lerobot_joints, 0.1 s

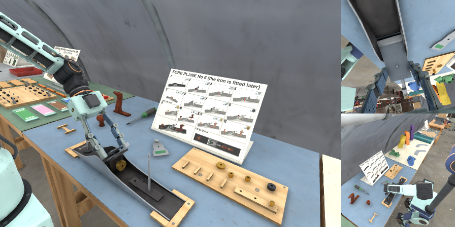R joints -90 48 -63 126 5 52 115, 328 45 88, 0 -69 -72, 100 0 0, 59. Torso joints 309. Base. Camera 43 -379 423, 74 53 -41, 59 -80 4
{"j1.pos": -90.2, "j2.pos": 48.0, "j3.pos": -62.6, "j4.pos": 126.2, "j5.pos": 4.8, "j6.pos": 52.1, "j7.pos": 114.8, "grip.pos": 43, "t1.pos": 309.5, "forward.pos": 0.0, "left.pos": 0.0, "turn_left.pos": 0.0}

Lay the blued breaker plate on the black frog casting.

{"j1.pos": -89.5, "j2.pos": 48.4, "j3.pos": -62.2, "j4.pos": 127.1, "j5.pos": 4.9, "j6.pos": 50.6, "j7.pos": 114.6, "grip.pos": 36, "t1.pos": 309.5, "forward.pos": 0.0, "left.pos": 0.0, "turn_left.pos": 0.0}
